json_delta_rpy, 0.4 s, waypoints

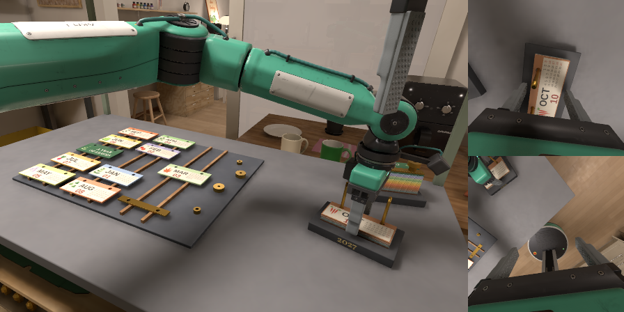R 498 -60 334, 0 0 -100, 0 -100 0, 110. L 727 125 45, -1 0 -100, -94 -35 1, 72. Base. Camera 269 -131 387, 48 76 -43, 86 -51 4

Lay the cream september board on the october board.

{"right": {"position": {"x": -0.1, "y": 0.0, "z": 0.0}, "rotation": {"roll": -0.1, "pitch": -0.1, "yaw": 0.0}}, "left": {"position": {"x": -1.1, "y": 3.1, "z": 54.4}}, "base": {"forward": 0.1, "left": 0.0, "turn_left": 0.0}}
